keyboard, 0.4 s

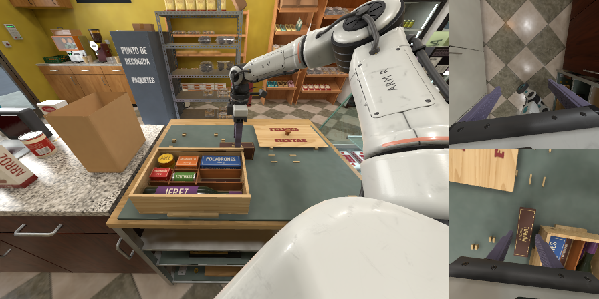R 54 367 534, 0 100 0, 1 0 -100, 62. L -451 379 -273, 0 100 0, -18 0 98, 128. Base. Head -40 38. Camera 473, 0 62 79, 100 0 0

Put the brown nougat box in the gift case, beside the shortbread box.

R> f26
